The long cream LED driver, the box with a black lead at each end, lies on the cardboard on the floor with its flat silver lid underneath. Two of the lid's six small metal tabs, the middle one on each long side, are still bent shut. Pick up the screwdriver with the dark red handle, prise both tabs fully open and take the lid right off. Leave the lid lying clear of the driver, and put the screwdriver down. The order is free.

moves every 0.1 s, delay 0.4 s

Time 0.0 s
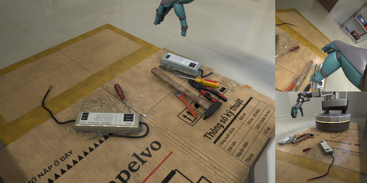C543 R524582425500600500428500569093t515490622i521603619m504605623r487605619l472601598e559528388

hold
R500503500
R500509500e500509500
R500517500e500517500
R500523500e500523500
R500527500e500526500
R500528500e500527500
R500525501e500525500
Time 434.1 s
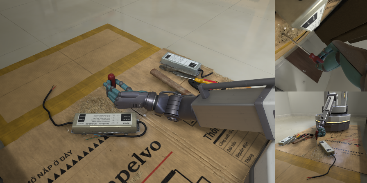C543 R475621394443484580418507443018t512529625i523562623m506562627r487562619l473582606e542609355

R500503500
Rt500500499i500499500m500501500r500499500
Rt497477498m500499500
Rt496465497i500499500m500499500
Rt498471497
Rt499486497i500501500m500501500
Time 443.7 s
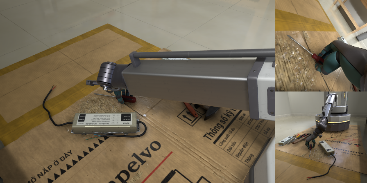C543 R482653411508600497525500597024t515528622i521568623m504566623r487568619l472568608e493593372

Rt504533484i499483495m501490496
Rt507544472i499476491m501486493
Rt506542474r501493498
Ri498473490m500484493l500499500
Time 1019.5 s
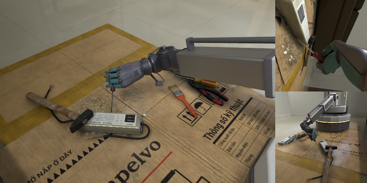C543 R470628406415545528458476413002t515534620i521556622m504544621r487548620l472550606e536599400

hold
hold
hold
hold
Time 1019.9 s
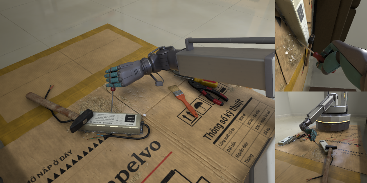C543 R470629408415546526458471414002t515534620i521556622m504544621r487548620l472550606e536601402

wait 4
R500505502499499500500t504534482i498477490
R500506504498499500500
R500507504497500500500
R500507504497500500500
R501507504497500500500
R501506504497500500500
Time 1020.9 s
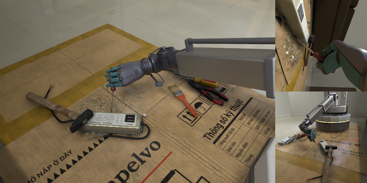C543 R470630408415546525458469415002t515534620i521557622m504544621r487548620l472550606e536602403

R500506503497500500500
R500507504497500501500
R500507504497500501500
R501507504497499500500
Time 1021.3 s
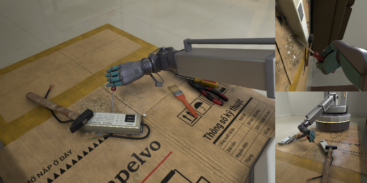C543 R470631410415547523458464417002t516534620i521557622m504544621r487548620l472550606e537604406

R501507504497499500500
R500507504497500500500
R500507503497500500500
R500506503498500500500
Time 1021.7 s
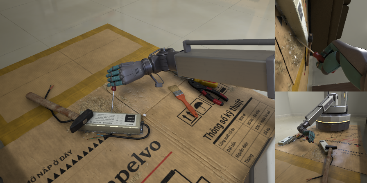C543 R470632411414548520458459419002t516534620i521557622m504544621r487548620l472550606e536606408

R500505502499500500500
hold
hold
hold
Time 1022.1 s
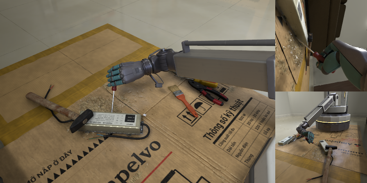C543 R471634412414549517459455421002t516534620i521557622m504544621r487548620l472550606e536608410

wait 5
R500501498502500500500t504533483
R500500496504500500500
R500499495505500500500
R500498495505500500500
R499498495505500500500
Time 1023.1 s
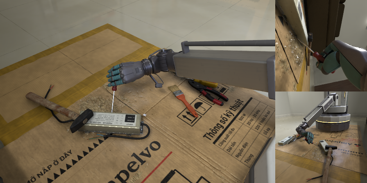C543 R471634413414549517459454421002t516534620i521557622m504544621r487548620l472550606e536608410

R499499495505500500500
R499499496504500499500
R500498496504500499500
R500498496505500500500
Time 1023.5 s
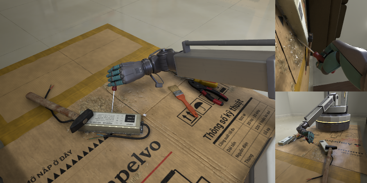C543 R471633412414548519458458419002t516534620i521557622m504544621r487548620l472550606e537606408

R500498496505500500500
R499498496505500500500
R499497496504500500500
R500497496504500500500
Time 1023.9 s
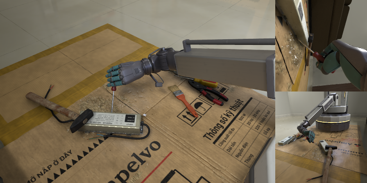C543 R470632410415548522458463417002t516534620i521557622m504544621r487548620l472550606e536604406

R500497496504500499500
R500497496504500499500
R500497497505500500500
R500498497505500500500
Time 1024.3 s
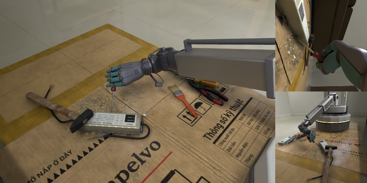C543 R470630409415546524458468415002t517534620i522557622m504544621r487548620l472550606e536602403

R500498496504500500500
R500497497503500500500t502533483i498476489
R500496499503500500500
R500496501
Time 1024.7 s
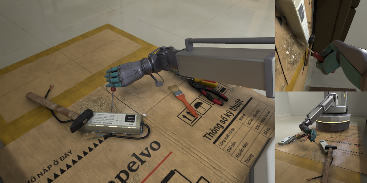C543 R470629407415545527458473413002t517534620i522557622m504544621r487548620l472550606e537600401

R500495503
R500495504
R500495504
R501495503
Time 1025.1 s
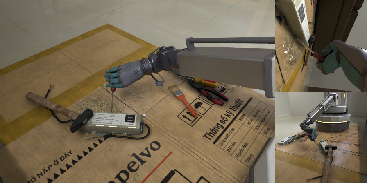C543 R470628406415544529458477412002t516534620i521556621m504544621r487548620l472550606e537598399

R501495503
R500495503t507532484
R500495503
hold
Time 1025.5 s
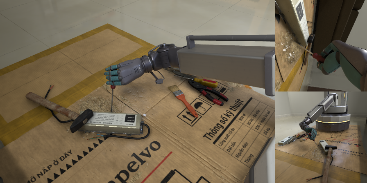C543 R470626408415544529458477412001t513534620i521555621m504544621r487548620l472550606e537596401

hold
hold
R500500500
hold
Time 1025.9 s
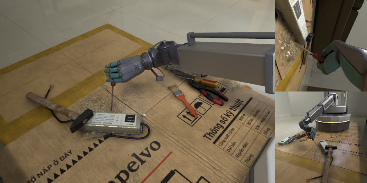C543 R470624409415544529458477412001t514534620i521555621m504544621r487548620l472550606e537595402

hold
Rt508533484
hold
R502500502499500498500
R506501506497502495500
R509501510495504492500
R512502512494505491500
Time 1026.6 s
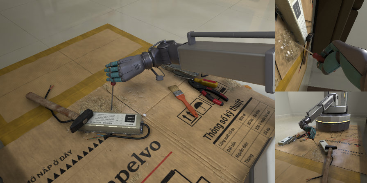C543 R470624409415544529458477412001t514534620i521555621m504544621r487548620l472550606e537595402

R514502513493505490500
R514502514493505489500
R514503515493505489500
R514504514493505489500
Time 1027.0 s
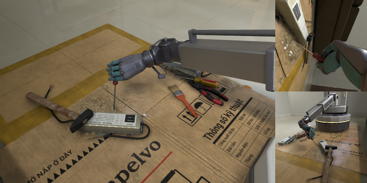C543 R473624412420552530453476415001t515534620i521555621m504544621r487548620l472550606e539592404

R515505513493505489500
R515505513494505489500
R515505512494505489500
R515506509493505490500
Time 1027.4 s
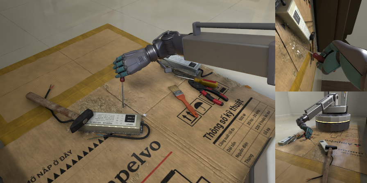C543 R480626417431566529444476421001t515534620i521555621m504544621r487548620l472550606e541588408

R515507507493505490500
R515508505493505489500
R515508503493505489500
R515508501494505489500
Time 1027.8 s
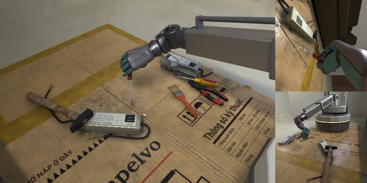C543 R486629422444579527434478428001t515534620i521555621m504544621r487548620l472550606e543585412

R515509499494505489500
R515510497493505489500t508533484
R516510496493505489500
R516510495493505489500
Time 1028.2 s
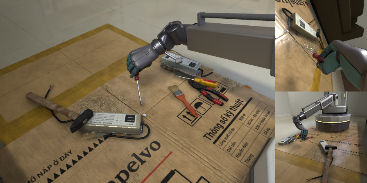C543 R493633424458588521426481435001t515534620i521555621m504544621r487548620l472550606e545584414

R516511493493505489500
R516512493493505489500i499478490m501495497
R517512493494505489500t504527486i498477489
R518512493494505489500
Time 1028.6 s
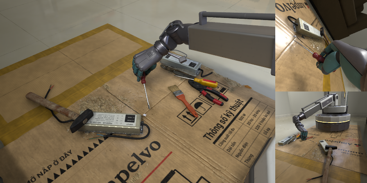C543 R500637422474595515419487442000t516534620i521555621m504544621r487548620l472550606e546584414

R517511493494505490500
R514509494495504492500
R509506496496503495500t503526486
R504503498
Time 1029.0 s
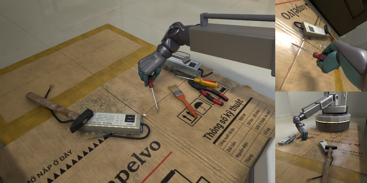C543 R508642419490599507414495449000t518540619i521554621m505539618r487548620l472550606e547585413

hold
hold
hold
hold
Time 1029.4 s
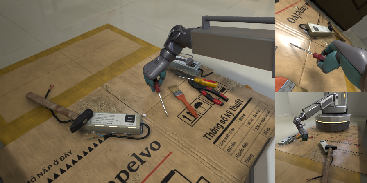C543 R513645417500600500411500454000t517540619i522553621m505539618r487548620l472550606e548587412

Rt503526487m500496497
hold
hold
hold
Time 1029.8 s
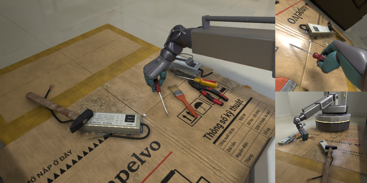C543 R513645417500600500411500454000t517540619i522553621m505539618r487548620l472550606e548587412

R500505501
R500509501
R499511502
R499511502
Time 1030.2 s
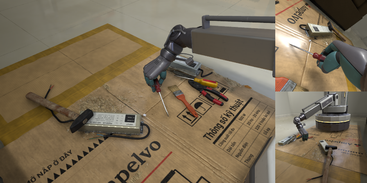C543 R513645417500600500411500454000t517540619i522553621m505539618r487548620l472550606e548587412

R500511501
R500511501t503525488m501495497
R500512501
R500511502
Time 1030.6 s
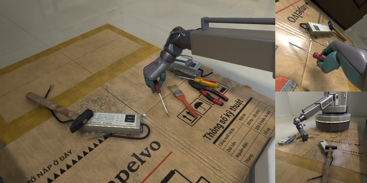C543 R513648417500600500411500454000t517540619i522553621m505539618r487548620l472550606e548590413

R500507501m501494496
hold
hold
hold
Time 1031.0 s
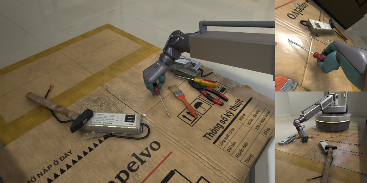C543 R513652418500600500411500454000t517540619i522552620m505539618r487548620l472550606e548594414

hold
hold
R500502500t502524489m501493495
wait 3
Rt496491500i500508502m498515507r501507501l498511502
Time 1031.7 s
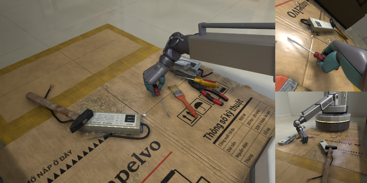C543 R513653418500600500411500454000t517540619i522552620m505539618r487548620l472550606e548595414

Rt495482501i499512503m499513506
Rt495481501i499513503m499514506r501507501
Rt497485501m499513505r500507501l502504500
R500501500t499494501i501499500m499513504r499507500l502502500
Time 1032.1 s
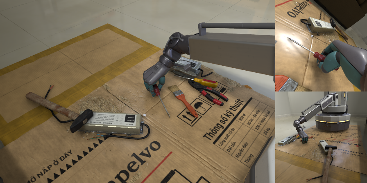C543 R513653418500600500411500454000t517539619i522552620m505540619r487549620l472552606e548595414

Rt501506501i501494499m498513504r499507500
Rt504516500m498513503
Rt504521498m497513503r500500498
Rt506525495i500496499
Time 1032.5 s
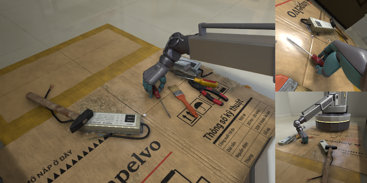C543 R513653418500600500411500454024t512520620i521564623m504553624r488558621l472562608e548594414

Rt506525492i499493498m499507502
Rt506522491i499488497m500502502
R499504500t503516492i499489498m501496501r500497499
Rt502504497i498495499m500503501r500504500l500507500
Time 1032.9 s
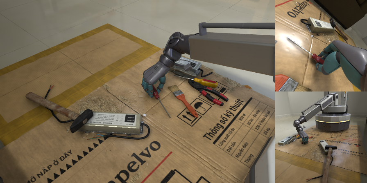C543 R513653418499600500411500454016t515531622i522563623m502561626r487562620l472562608e548594414

Rt499488498i496504500m500507500r500509500
Ri496507500r500510500l500506500
Rt499490499i496507500m499508500r500503500
Rt498492501i500507500m499508500r500499500
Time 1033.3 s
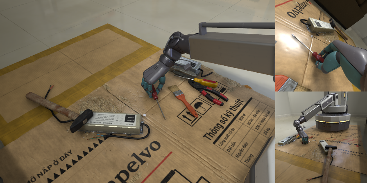C543 R513653418499600500411499454015t518533621i522565623m503560627r487561619l472564608e548594414

Rt498494502i502501500m498510501r500497500
Rt498499502i503497500m498510502
Rt499502501i502494500m498507503
Rm499500502
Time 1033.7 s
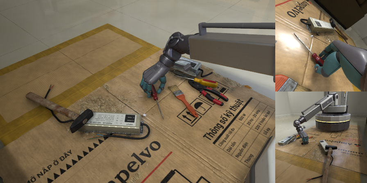C543 R513653418499600500411500454032t516521620i518573624m502563625r487569619l472569608e548595414

Rm500495501
Rt500501500i500501500m501494500
Rt500501500i500502500m501494500
Rm501494499
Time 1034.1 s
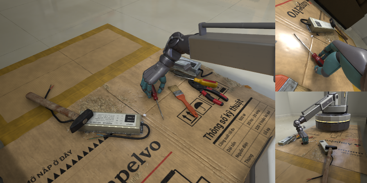C543 R513653418499600500411499454032t515520622i521569623m501566626r487567619l472569608e548595414

Rt499493500i500507500m500505500r500507500l500507500
Rt498488501i500507500m501508500r500512500l500511499
Rt498489500i500507499m501508499r500512500l500511499
Ri500506499m502508499
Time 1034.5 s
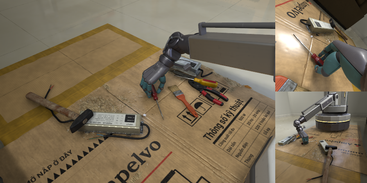C543 R512653418499600500411499454031t515521622i521570623m502563627r487567619l472569608e548595414

Rm501508499
Rm500512501
Rm497517502
R500502500m494517501
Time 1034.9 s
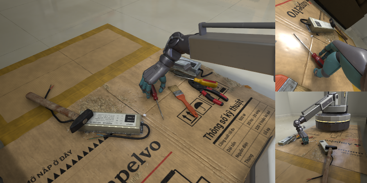C543 R513653418499600500411499454048t513510622i521578623m503568625r487579619l472581607e548595414

Rm492514501
Rm493507501
Rm497497501
Rm501493502
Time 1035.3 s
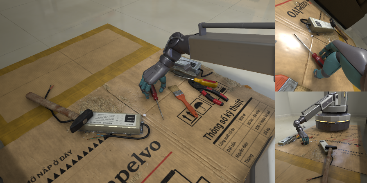C543 R513653418499600500411499454055t513510622i521580623m502579626r487580619l472582606e548595414

Rm504493502r501501500
Rm506492501
Rm506491500
hold
hold
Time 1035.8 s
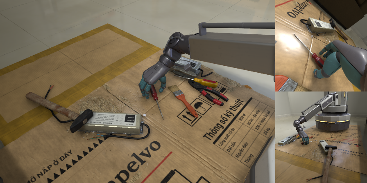C543 R513653418499600500411499454057t513509622i521580623m498583627r486579619l472582606e548595414

hold
R501495500m501494500
R501484500
R500469499m501497500
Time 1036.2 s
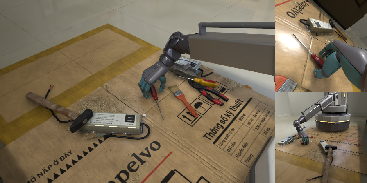C543 R512653418498600500411499454055t513509622i521580623m503579628r487580619l472582606e548595414

R499460497
R496455495
R493452492
R492449491
